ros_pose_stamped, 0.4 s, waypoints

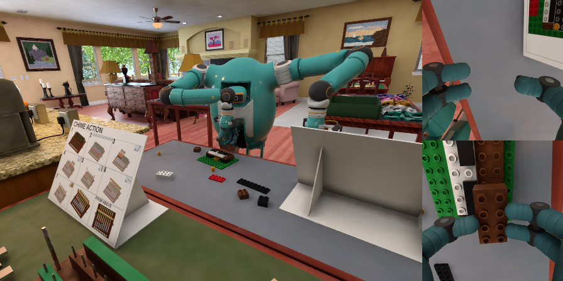R 338 21 75, 3 -1 -100, -93 36 -3, 25, tips 0 -22 130, 12 20 132, -12 20 132. L 411 378 108, -1 -1 -100, 90 -43 -1, 42, tips 0 30 129, 12 -29 130, -12 -29 130. Base. Camera 1238 314 436, -87 -36 -33, -37 93 -4
right_pose: {position: {x: 0.3376, y: 0.0213, z: 0.0746}, orientation: {x: -0.565, y: 0.825, z: -0.011, w: 0.010}}
right_gripper: {position: 0.0247}
right_thumb: {thumb_x: 0.0000, thumb_y: -0.0220, thumb_z: 0.1296}
right_index: {index_x: 0.0115, index_y: 0.0198, index_z: 0.1319}
right_middle: {middle_x: -0.0115, middle_y: 0.0198, middle_z: 0.1319}
left_pose: {position: {x: 0.4109, y: 0.3779, z: 0.1076}, orientation: {x: 0.846, y: 0.533, z: -0.008, w: 0.001}}
left_gripper: {position: 0.0415}
left_thumb: {thumb_x: 0.0000, thumb_y: 0.0299, thumb_z: 0.1290}
left_index: {index_x: 0.0115, index_y: -0.0288, index_z: 0.1303}
left_middle: {middle_x: -0.0115, middle_y: -0.0287, middle_z: 0.1304}
base: {forward: 0.0000, left: 0.0000, turn_left: 0.000}

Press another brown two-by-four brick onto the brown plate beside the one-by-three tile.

right_pose: {position: {x: 0.3372, y: 0.0215, z: 0.0712}, orientation: {x: -0.563, y: 0.826, z: 0.009, w: -0.004}}
right_gripper: {position: 0.0099}
right_thumb: {thumb_x: 0.0000, thumb_y: -0.0103, thumb_z: 0.1231}
right_index: {index_x: 0.0115, index_y: 0.0090, index_z: 0.1269}
right_middle: {middle_x: -0.0115, middle_y: 0.0090, middle_z: 0.1269}
left_pose: {position: {x: 0.4111, y: 0.3775, z: 0.1077}, orientation: {x: 0.846, y: 0.534, z: -0.008, w: 0.002}}
left_gripper: {position: 0.0418}
left_thumb: {thumb_x: 0.0000, thumb_y: 0.0298, thumb_z: 0.1297}
left_index: {index_x: 0.0115, index_y: -0.0289, index_z: 0.1302}
left_middle: {middle_x: -0.0115, middle_y: -0.0288, middle_z: 0.1303}
base: {forward: 0.0000, left: 0.0001, turn_left: 0.000}
